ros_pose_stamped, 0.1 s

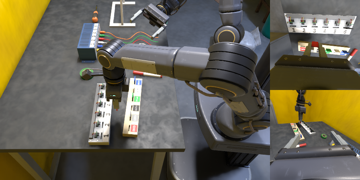R 441 -177 979, 55 82 -15, 81 -49 31, 110. L 506 172 896, 1 0 -100, 5 -100 0, 24. Camera 393 639 1517, 7 -65 -76, -99 -10 0
right_pose: {position: {x: 0.4413, y: -0.1773, z: 0.9787}, orientation: {x: -0.603, y: -0.458, z: -0.619, w: 0.211}}
right_gripper: {position: 0.1100}
left_pose: {position: {x: 0.5059, y: 0.1723, z: 0.8958}, orientation: {x: -1.000, y: -0.025, z: -0.004, w: 0.000}}
left_gripper: {position: 0.0238}

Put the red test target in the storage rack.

right_pose: {position: {x: 0.4413, y: -0.1772, z: 0.9786}, orientation: {x: -0.603, y: -0.458, z: -0.619, w: 0.210}}
left_pose: {position: {x: 0.4799, y: 0.2062, z: 0.8910}, orientation: {x: -1.000, y: -0.017, z: 0.000, w: 0.000}}
left_gripper: {position: 0.0128}
